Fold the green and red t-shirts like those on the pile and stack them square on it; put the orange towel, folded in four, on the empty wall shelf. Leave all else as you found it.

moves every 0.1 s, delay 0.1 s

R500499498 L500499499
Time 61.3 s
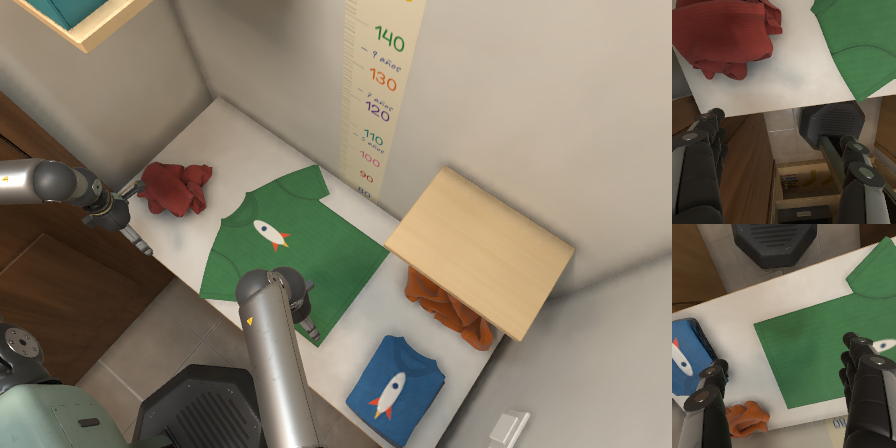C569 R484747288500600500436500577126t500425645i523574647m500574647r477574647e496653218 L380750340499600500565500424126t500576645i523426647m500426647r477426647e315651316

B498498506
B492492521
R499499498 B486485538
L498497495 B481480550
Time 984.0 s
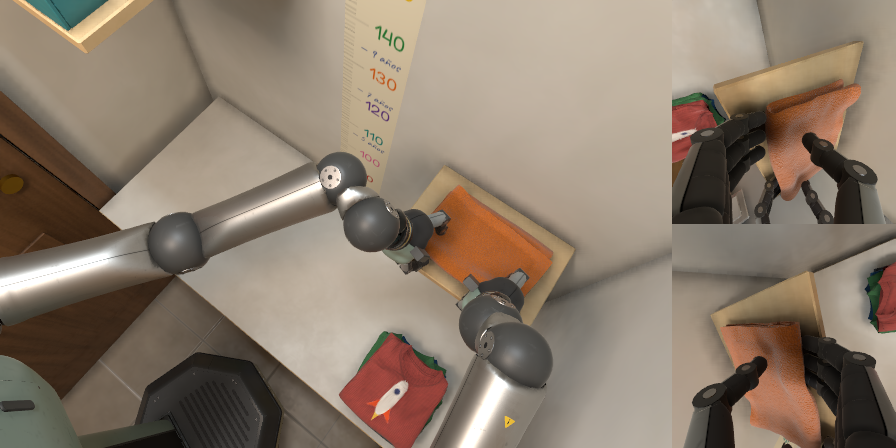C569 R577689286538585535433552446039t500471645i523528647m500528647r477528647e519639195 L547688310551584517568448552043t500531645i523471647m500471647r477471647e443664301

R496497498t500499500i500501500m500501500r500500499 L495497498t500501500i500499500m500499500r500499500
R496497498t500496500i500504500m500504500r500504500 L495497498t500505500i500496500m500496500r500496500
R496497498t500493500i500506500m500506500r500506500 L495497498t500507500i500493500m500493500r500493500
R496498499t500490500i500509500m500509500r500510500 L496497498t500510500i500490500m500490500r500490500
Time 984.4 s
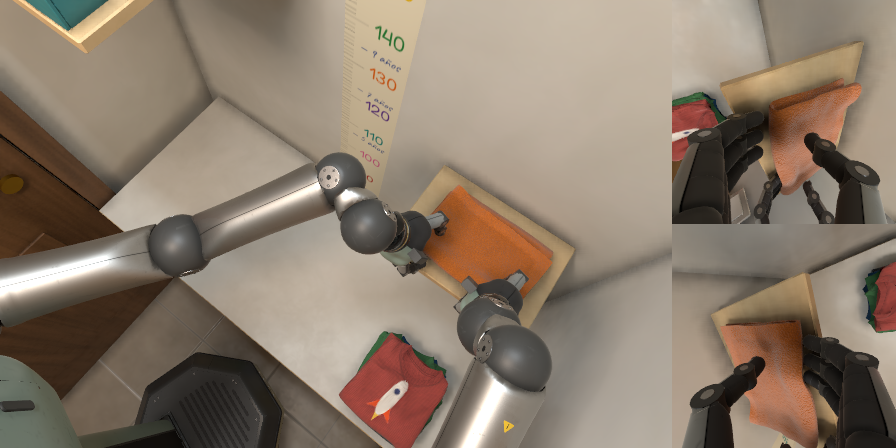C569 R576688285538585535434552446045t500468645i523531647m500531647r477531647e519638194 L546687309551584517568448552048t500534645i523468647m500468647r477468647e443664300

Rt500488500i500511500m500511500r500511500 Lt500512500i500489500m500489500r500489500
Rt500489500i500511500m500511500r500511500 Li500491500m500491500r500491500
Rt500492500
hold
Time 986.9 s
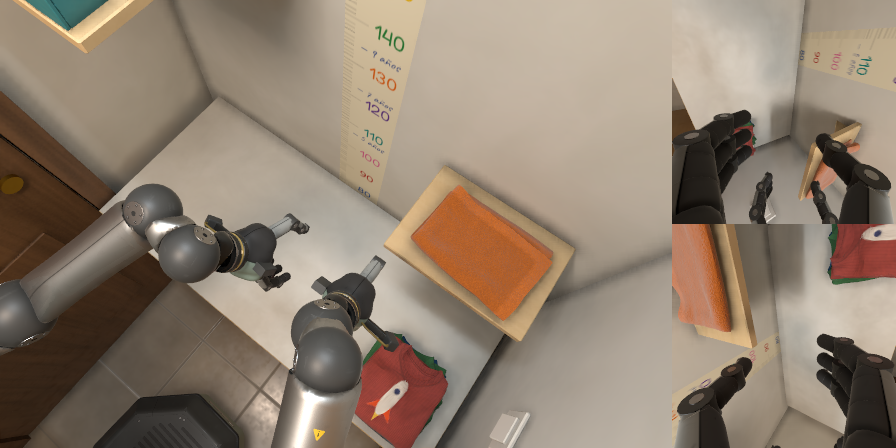C569 R519687289529585543447552433075t500453645i523545647m500546647r477546647e485639189 L484687306546584529554448566074t500546645i523455647m500455647r477455647e387664274

hold
hold
hold
hold
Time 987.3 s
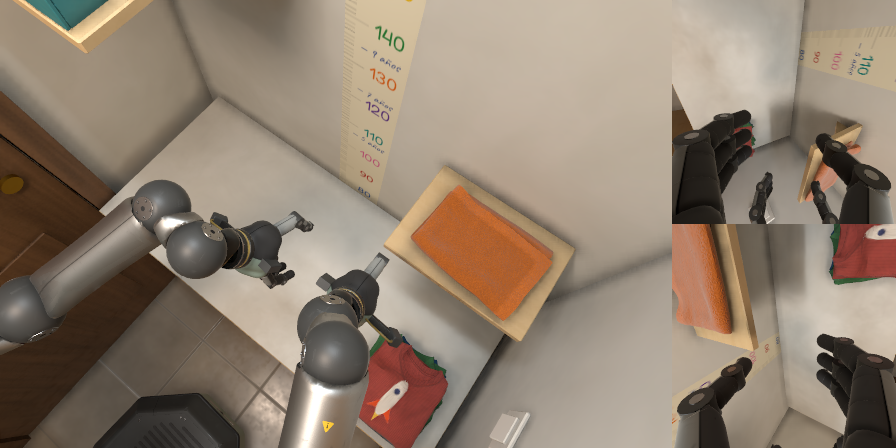C569 R520688290529586543447552433075t500453645i523545647m500546647r477546647e486639188 L486687307545585528554449566074t500546645i523455647m500455647r477455647e388665274

hold
hold
hold
R498500500t500499500 L497499500t500501500
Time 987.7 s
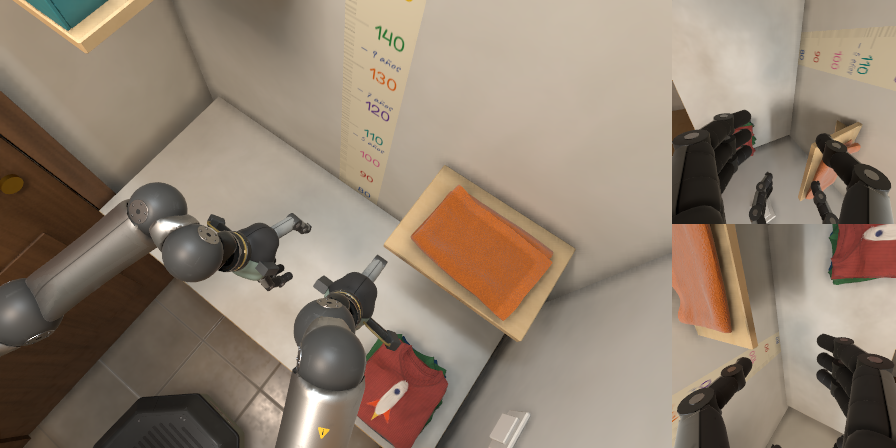C569 R520688290529585543447552433075t500453645i523545647m500546647r477546647e486639188 L485687306545584528554448566074t500546645i523455647m500455647r477455647e388665274

R493500498t500498500i500501500m500501500r500501500 L492500499t500502500i500499500m500499500r500499500
R488500496501500500500t500497500i500502500m500502500r500502500 L486501498i500498500m500498500r500498500e498512497
R483502496t500496500i500504500m500503500r500503500e503503495 L481503499501500499500t500504500i500496500m500496500r500496500e498523489
R480505497501500499500r500503500e503500495 L478505500502499499500e499532479
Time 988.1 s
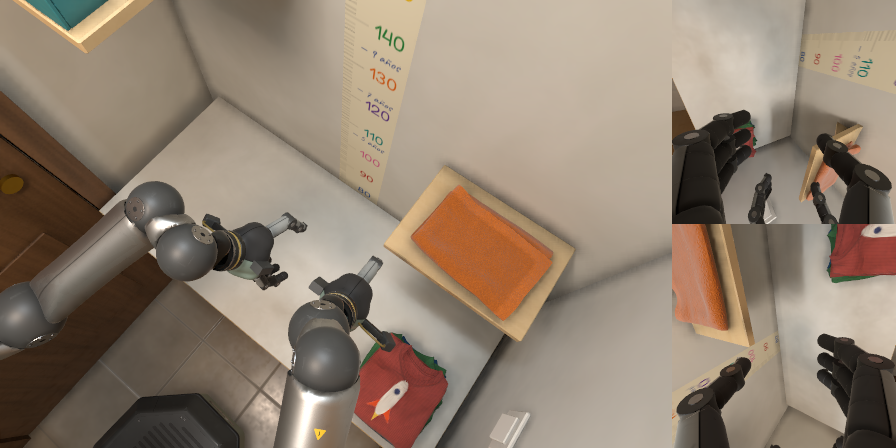C569 R517688289529585544447552433077t500452645i523546647m500547647r477547647e487639187 L482688307546584529554448566076t500548645i523454647m500454647r477454647e388667273

R486504498501500499500 L483504501501499500500e499528479
L491501500e497517488
R498499500 Le496512495
Le494512498
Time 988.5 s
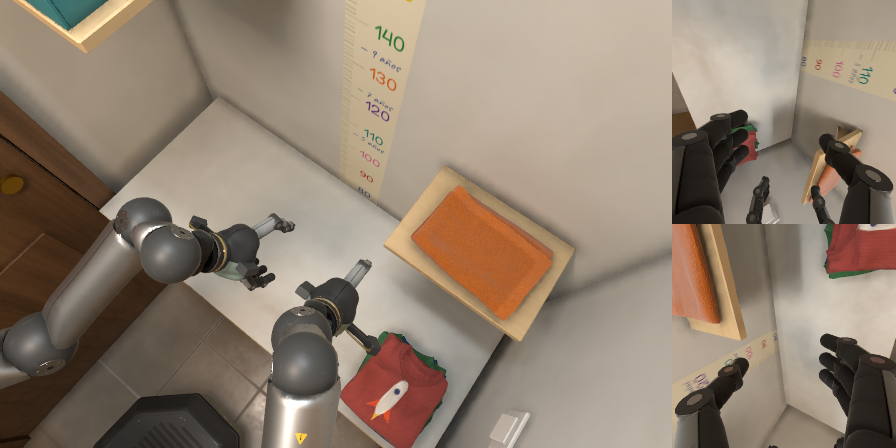C569 R513690288530584545448554434081t500449645i523549647m500549647r477549647e488639184 L477689307546584530554447566082t500550645i523451647m500451647r477451647e388679263

Le494511498
Le494510499
Le494509499
Le494508500
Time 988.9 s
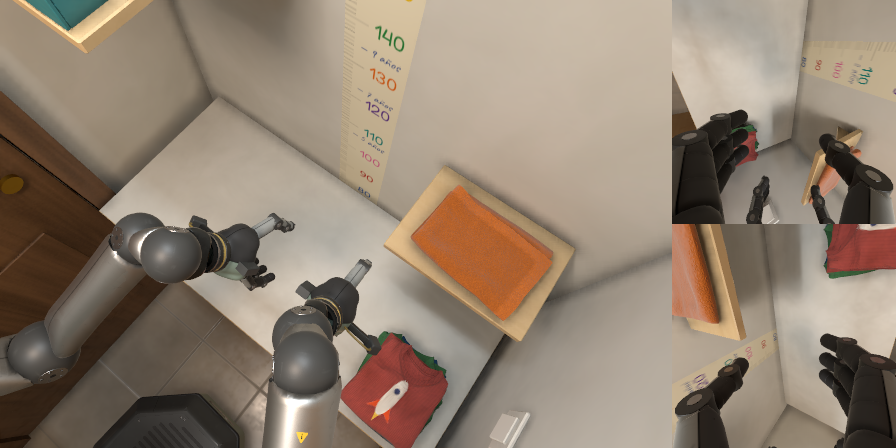C569 R513690288530584545448553433081t500449645i523549647m500549647r477549647e488640184 L477689307546584530554447566082t500550645i523451647m500451647r477451647e386684261

Le494507500
L498499499
Le496505501
Rm500501500 L497499500
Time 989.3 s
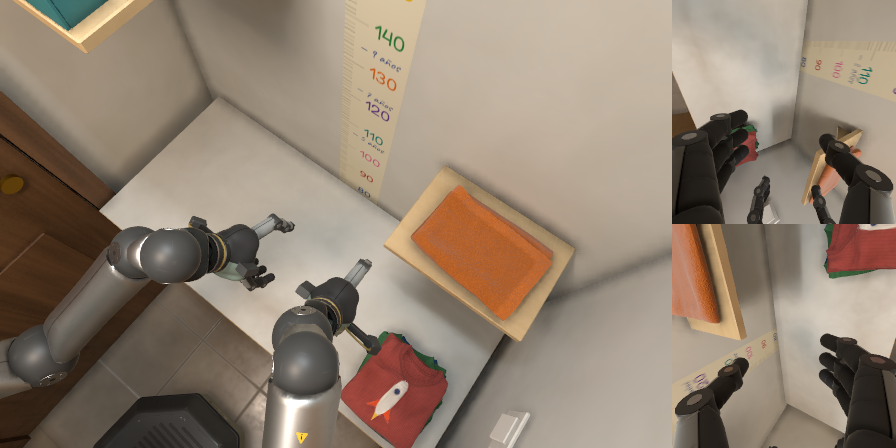C569 R513690288530584545448553434081t500449645i523549647m500549647r477549647e488639184 L478689307546584530554447566082t500550645i523451647m500451647r477451647e384688260

R491501498t500497500i500503500m500503500r500503500 L490502500t500503500i500497500m500497500r500497500e492510499
R482503497501500500500t500499500i500501500m500501500r500501500e501502497 L481504501501499499500t500501500i500499500m500499500r500500499e488515498
R477505496502500500500t500496500i500504500m500504500r500504500e502504495 L475506501t500504500i500497500m500497500r500497500
R477505495t500499500i500501500m500501500r500501500e503501496 L473506501501499500500t500501500i500499500m500499500r500499500
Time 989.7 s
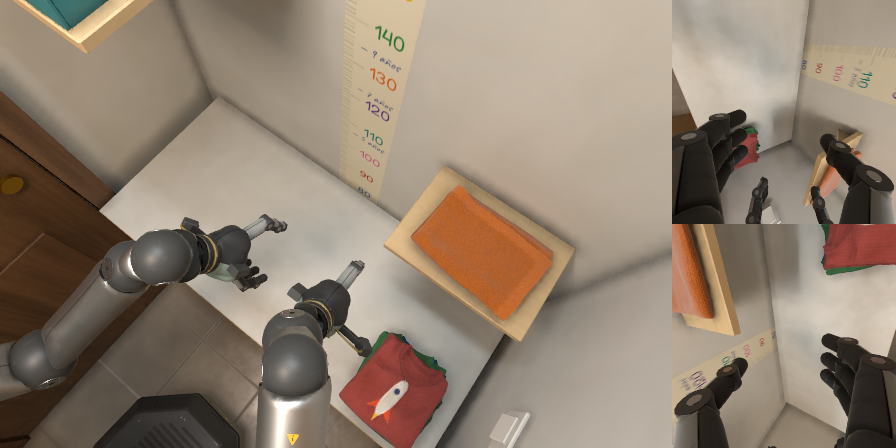C569 R509691288530584546448554434084t500448645i523551647m500550647r477550647e488640183 L473691307546583531553446565084t500552645i523450647m500450647r477450647e380693258

R478507495501500499500t500496500i500504500m500504500r500504500e500502497 L474507501502499500500t500504500i500496500m500496500r500496500
R478506496502500499500t500499500i500501500m500501500r500501500e501504497 L476507501t500501500i500499500m500499500r500499500
R478506496t500496500i500504500m500504500r500504500e502501498 L476506502501499499500t500504500i500497500m500497500r500496500
R479505496501500500500t500499500i500501500m500501500r500501500e501496500 L476506502501499499500t500501500i500499500m500500499r500499500
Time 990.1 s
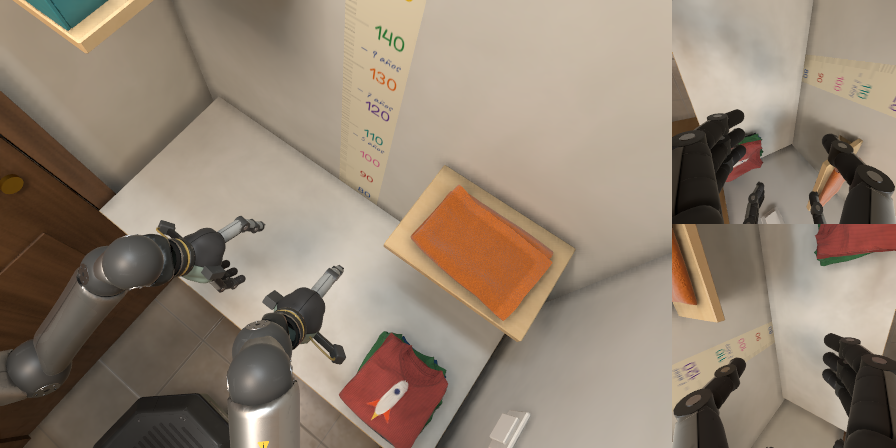C569 R499694286530583548448556435089t500446645i523553647m500553647r477553647e489641181 L462694308546582533552444565089t500554645i523447647m500447647r477447647e375700255

R478506496501500500500t500495500i500504500m500504500r500504500e501498501 L475507501502500500500t500504500i500496500m500496500r500496500
R477506496502500500500t500498499i500501499m500501499r500501499e501502500 L475507501502500500500t500501500i500499500m500499500r500499500
R478505496t500495499i500504499m500504499r500504499e500504501 L475506501t500504500i500496500m500496500r500497500
R478506496501500499500t500499500i500501500m500501500r500501500 L476506501501499500500t500501500i500499500m500499500r500499500
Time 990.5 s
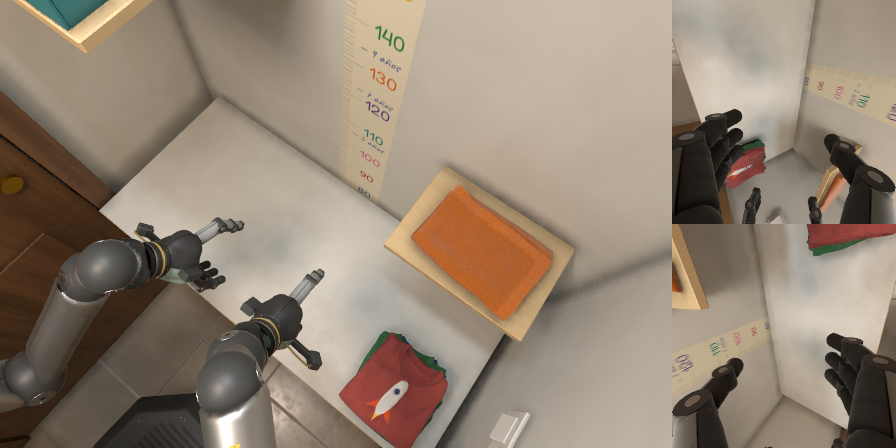C569 R490697285531581549448558437095t500443645i523556647m500556647r477556647e490641179 L452697309547581536551442564094t500556645i523445647m500445647r477445647e369708251

R478506496t500496500i500504500m500504500r500504500e500501504 L476506501501499499500t500504500i500496500m500496500r500496500
R478507496501500500500t500499500i500499500m500499500r500499500e500495504 L476507502501499499500t500501500i500499500m500499500r500499500
R478505496502500500500t500497500i500502500m500503500r500502500e500495503 L475507501502499500500t500504500i500497500m500497500r500496500
R478506495t500499500i500501500m500501500r500501500 L475507501502499500500t500501500i500499500m500499500r500499500e484512495
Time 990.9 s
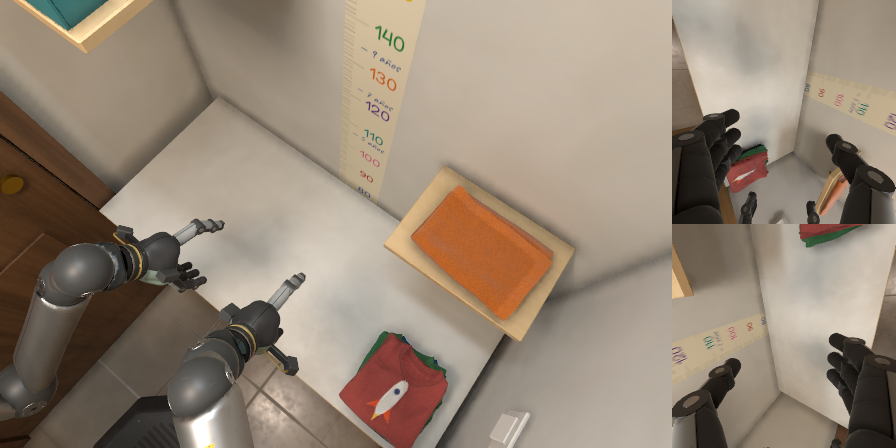C569 R481700283531580551449559438099t500440645i523558647m500558647r477558646e490640180 L442700309547580538550441563099t500559645i523442647m500442647r477442647e363712247

R478505496502500500500t500496500i500504500m500504500r500504500 L476506501t500505500i500496500m500496500r500496500e482510495
R478506496t500499500i500501500m500501500r500501500e498502506 L476506501501499500500t500502500i500499500m500499500r500500499
R482505496501500499500t500497500i500503500m500504500r500504500e498499507 L480505501t500504500i500496500m500496500r500496500
R486503497t500494500i500506500m500506500r500506500e498499505 L485504500501500499500t500506500i500494500m500494500r500494500e490506496
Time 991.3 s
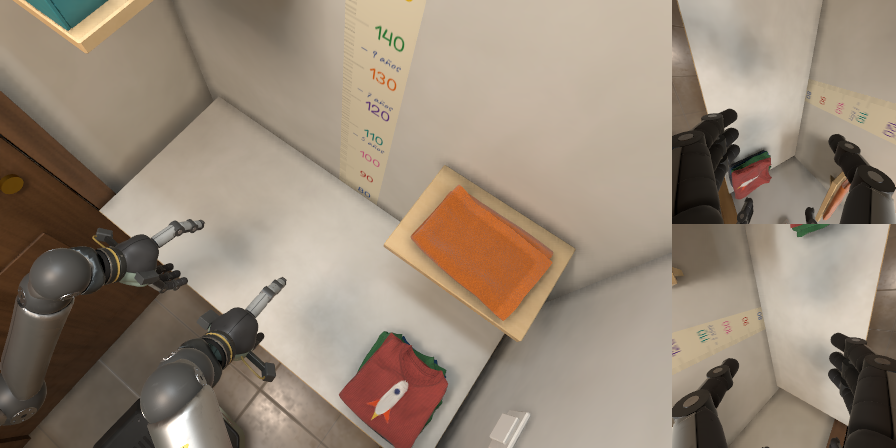C569 R472703281532579553449561440105t500438645i523560647m500560647r477560647e489641182 L431703310547579540549439563105t500562645i523440647m500440647r477440647e356717243

R492502498t500491500i500509500m500509500r500509500 L491502500t500509500i500491500m500491500r500490500e491503499
Rt500491500i500509500m500509500r500510500 Lt500510500i500490500m500491500r500492500e496499502
Rt500495501i500508500m500508500r500508500 L499500499i500492500m500492500r500493500
Rt500495500r500504500 Lt500505500
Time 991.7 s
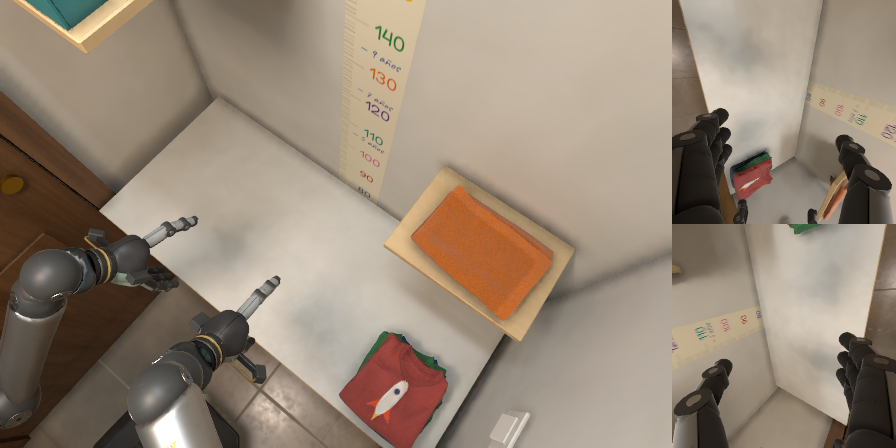C569 R470704281532578553449562440125t500429645i523571647m500571647r477572646e488640184 L428704310548578540548438562125t500572645i523428647m500429647r477429647e353719241

Li500499500r500498500
hold
hold
L500499499
hold
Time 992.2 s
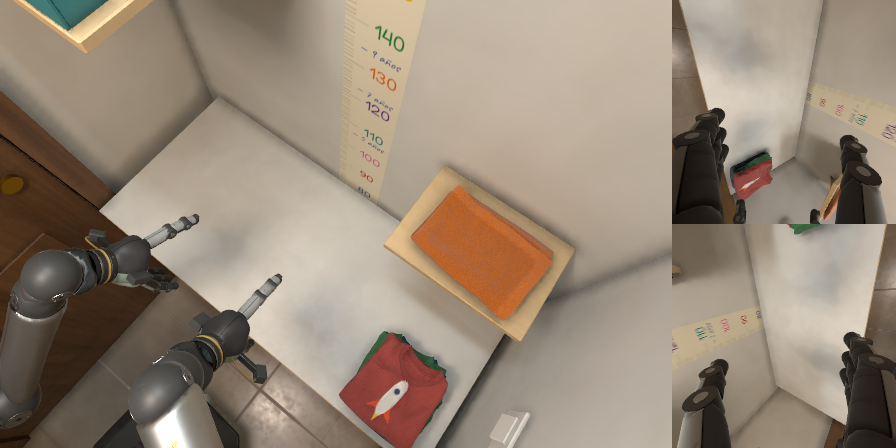C569 R470704281532578553449561440126t500425645i523574647m500575647r477574646e488640184 L429704310548578540548439562126t500576645i523426647m500426647r477426647e353719241

R500499499
hold
hold
hold
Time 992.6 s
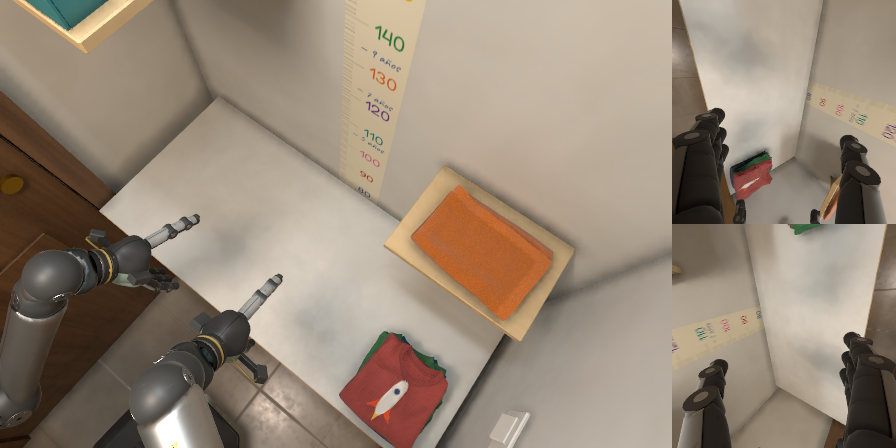C569 R470704281532578553449562440126t500425645i523574647m500575647r477574646e488640183 L429704310548578540548439562126t500576645i523426647m500426647r477426647e353719242

hold
hold
hold
hold
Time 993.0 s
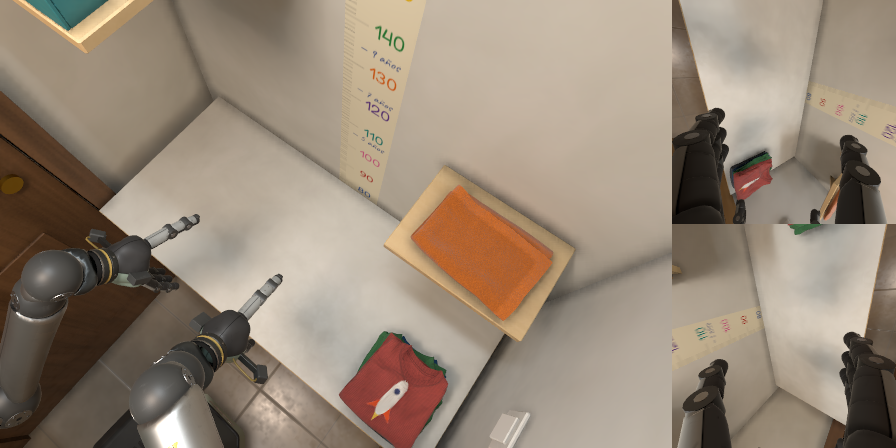C569 R470704281532578553449562440126t500425645i523574647m500575647r477574646e488640183 L429704310548578540548439562126t500576645i523426647m500426647r477426647e353719242

hold
hold
hold
hold
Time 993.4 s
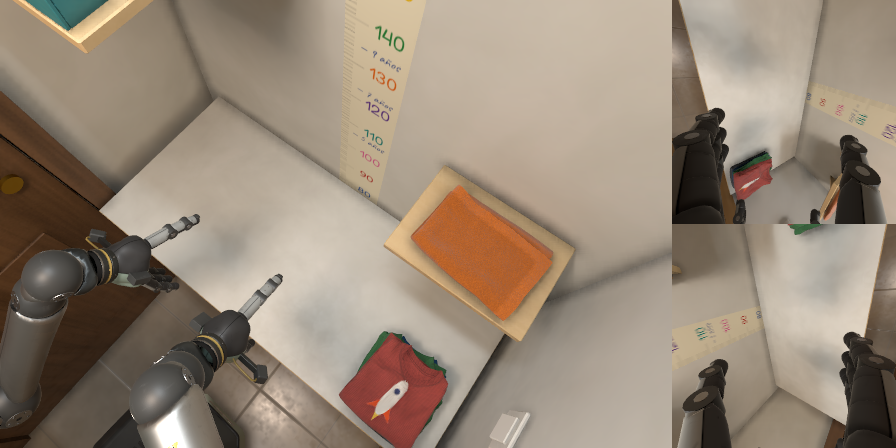C569 R470704281532578553449562440126t500425645i523574647m500575647r477574646e488640183 L429704310548578540548439562126t500576645i523426647m500426647r477426647e353719242

done
